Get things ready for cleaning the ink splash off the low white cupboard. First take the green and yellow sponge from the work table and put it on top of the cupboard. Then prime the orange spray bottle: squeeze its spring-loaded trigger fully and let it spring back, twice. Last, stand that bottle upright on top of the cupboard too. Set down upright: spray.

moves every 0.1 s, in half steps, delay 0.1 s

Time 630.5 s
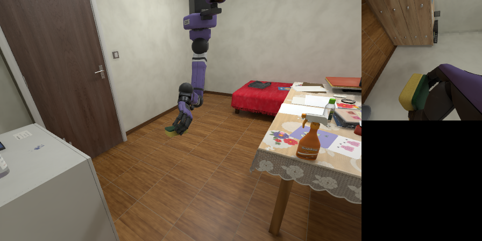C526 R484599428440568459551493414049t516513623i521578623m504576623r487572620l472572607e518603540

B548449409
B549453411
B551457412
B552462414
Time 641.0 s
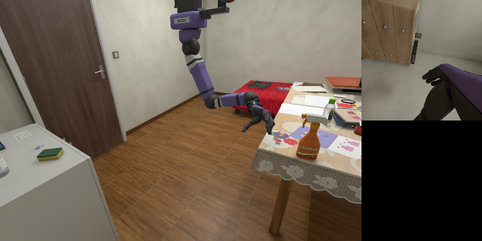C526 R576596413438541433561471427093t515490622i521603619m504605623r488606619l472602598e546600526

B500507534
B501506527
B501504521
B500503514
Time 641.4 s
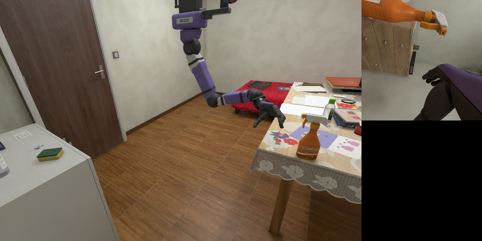C526 R593596424447541426569471434093t515490622i521603619m504605623r488606619l472602598e550600531

hold
hold
hold
hold
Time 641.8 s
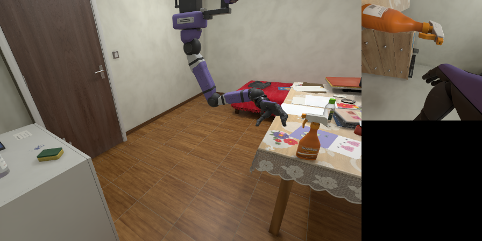C526 R597596427449541424571471436093t515490622i521603619m504605623r488606619l472602598e551600533

hold
R509496520500496500500
R519494543500492500500
R534492568500488500500
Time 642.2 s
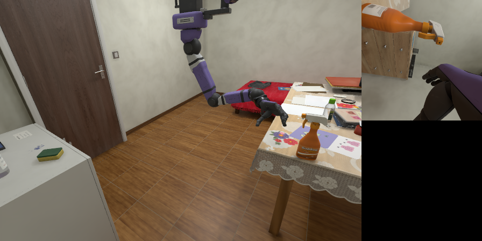C526 R597596426449541424571471436093t515490622i521603619m504605623r488606619l472602598e551601533

R544488575500484500500
R561484577500480500500
R575482574500478500500
R590482562500478500500
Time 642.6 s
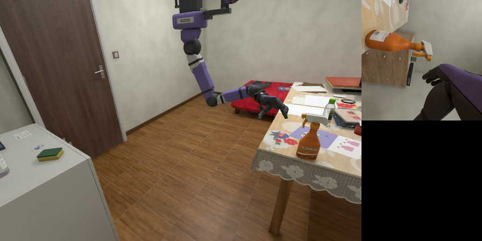C526 R606593441458540419578470445093t515490622i521603619m504605623r488606619l472602598e549602540

R601482546500480500500
R606484528500482500500
R609486513500484500500
R600490489500488500500
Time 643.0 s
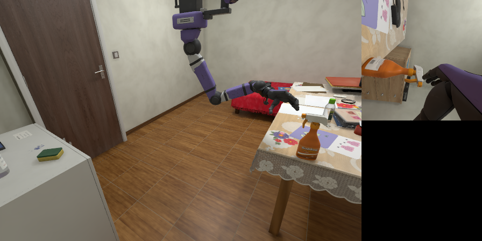C526 R626590451470540414585471456093t515490622i521603619m504605623r488606619l472602598e556600542

R587492467
R567496456
R550498460502498500500
R525502477
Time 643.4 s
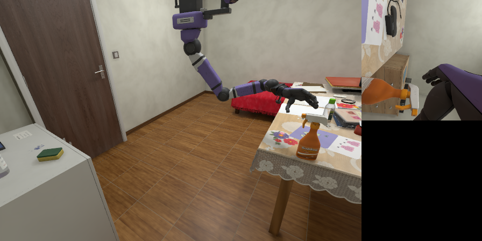C526 R644588447474540412587471460093t515490622i521603619m504605623r488606619l472602598e569592538

R508500492
hold
hold
R500500498
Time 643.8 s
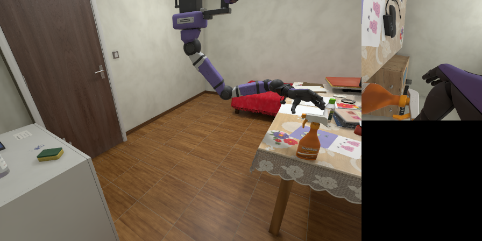C526 R647589444474541412587471461093t515490622i521603619m504605623r488606619l472602598e571590536

hold
hold
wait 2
R498506476
R496512452498498500500
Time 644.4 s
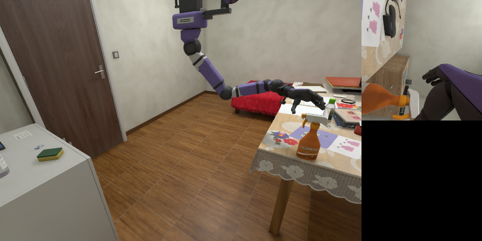C526 R647589444474541412587471461093t515490622i521603619m504605623r488606619l472602598e571590536

R493516432
R490518430
R490518438
R490518445
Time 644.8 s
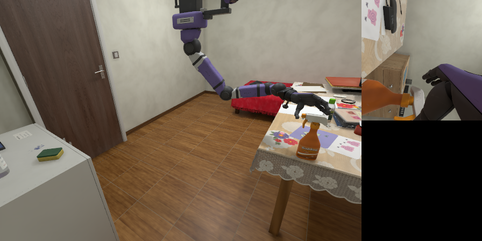C526 R646592433475540412588471462093t515490622i521603619m504605623r488606619l472602598e570589530

R488518454
R490518459t500503500i500498501m500497500r500497500l500498501
R494512475t501509501i500496501
Rt501519503i499491503m500495501r500494500l500496502
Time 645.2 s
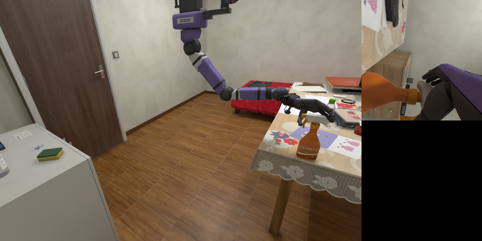C526 R644595422475540412588471462093t515491622i521603619m504604623r488605619l472601599e570588525

Rt501528502i499488503m500493501
R502500500500498498500t502533500i499484503m500492501
R502500500497500497500t502529499
R501500498497500495500t500527497i500480503m500494500r500497500l500498501
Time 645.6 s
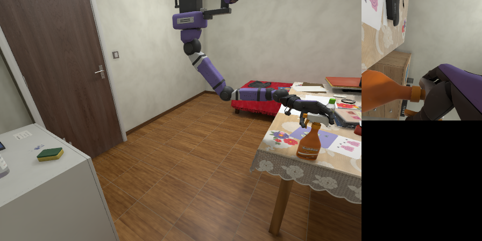C526 R644596421476540412588471462081t516502624i521599620m504597624r488599620l472597601e569588525

R504500499497500495500t498525497i500481503m500495500r500496500l500497502
R503500497499500494500t498525496i500480502m500494499r500496500l500497502
R506500499499500494500t499527495i499479502m500494499r500496500l500497502
hold
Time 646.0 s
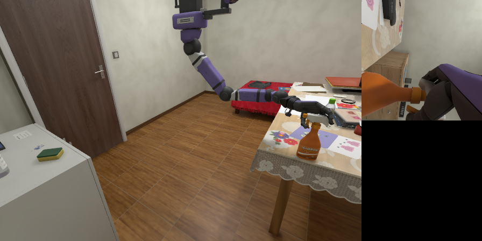C526 R645596421477539411587466463074t515505624i521596621m504592624r488595620l472595602e569588525

R504500499498500499500t501530496i499483502m500497500
hold
hold
hold
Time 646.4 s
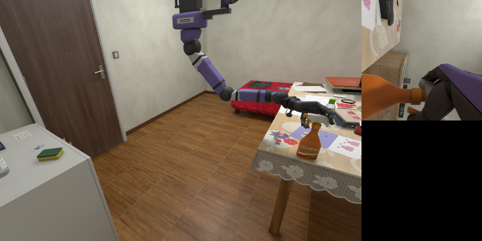C526 R645596421478539411586464463073t514504623i521594622m504591624r488593620l472593603e569588525

hold
R500498498
hold
R500496498
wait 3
R504496499502502500500t502527497i499487502m500498500
Rt502522499i499490502m500499500
